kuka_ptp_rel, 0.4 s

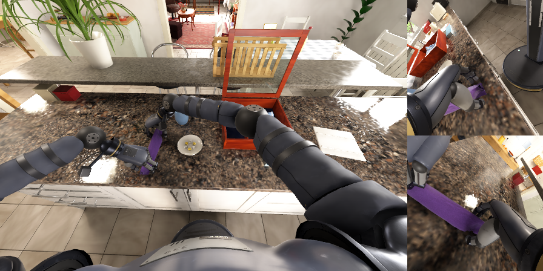R joints 76 -5 -93 51 100 -47 -33, 568 180 14, 0 1 -100, 15 99 1, 57, tips 15 11 124, 23 82 126, 7 82 125, -10 40 66, -21 39 60. L joints 50 67 -67 114 104 -63 -64, 387 213 15, 0 -1 -100, 15 99 -1, 51, tips 15 -13 124, 24 -79 125, 6 -79 125, -10 -40 66, -21 -39 60. Torso joints 752. Base. Head -6 52. Camera 124 -8 547, 62 -6 -78, -10 -100 0

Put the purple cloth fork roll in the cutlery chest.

R: PTP_REL {A1 -0.02, A2 -0.05, A3 0.03, A4 -0.12, A5 0.04, A6 -0.03, A7 -0.08}
R: GRIP(35.1)
R: SET_index({index_x 0.1, index_y -2.3, index_z 0.0})
R: SET_middle({middle_x 0.0, middle_y -4.4, middle_z 0.0})
L: PTP_REL {A1 -0.19, A2 0.03, A3 -0.04, A4 -0.11, A5 -0.02, A6 0.12, A7 -0.23}
L: GRIP(27.5)
L: SET_thumb({thumb_x 0.1, thumb_y -1.0, thumb_z 0.1})
L: SET_index({index_x 0.0, index_y 4.6, index_z 0.0})
L: SET_middle({middle_x 0.0, middle_y 4.7, middle_z 0.0})
